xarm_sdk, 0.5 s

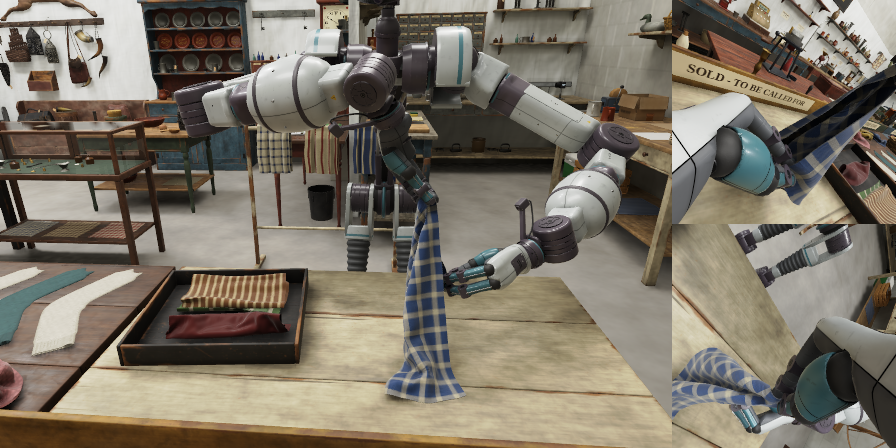R 627 85 1122, 36 54 -76, -92 6 -40, 0, tips 15 50 153, 30 59 154, 5 66 155. L 628 146 941, -18 -89 -42, -98 20 -1, 0, tips 22 -52 154, 31 -67 156, 7 -61 155. Base. Camera 1499 11 1402, -93 -11 -36, -11 99 -2
right.set_servo_cartesian([627.1, 85.4, 1121.8, -152.3, 31.3, -78.5])
right.set_gripper_position(0)
right.move_thumb(14.8, 49.7, 153.2)
right.move_index(29.6, 59.3, 153.8)
right.move_middle(5.0, 65.8, 155.1)
left.set_servo_cartesian([627.7, 145.9, 940.7, -179.0, -65.2, -102.6])
left.set_gripper_position(0)
left.move_thumb(22.0, -51.8, 154.0)
left.move_index(30.6, -67.3, 155.6)
left.move_middle(6.6, -60.6, 154.5)
base.move(0.0, 0.0, 0.0)

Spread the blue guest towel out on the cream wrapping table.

right.set_servo_cartesian([635.8, 67.5, 1125.5, -159.4, 42.3, -94.9])
right.set_gripper_position(2)
right.move_thumb(22.0, 63.7, 149.2)
right.move_index(29.5, 53.3, 151.1)
right.move_middle(6.2, 60.5, 152.4)
left.set_servo_cartesian([636.6, 167.6, 963.0, -179.1, -65.3, -102.5])
left.move_thumb(24.4, -78.8, 142.6)
left.move_index(29.0, -48.6, 147.7)
left.move_middle(6.9, -52.3, 150.2)
base.move(-0.1, -0.1, 0.0)
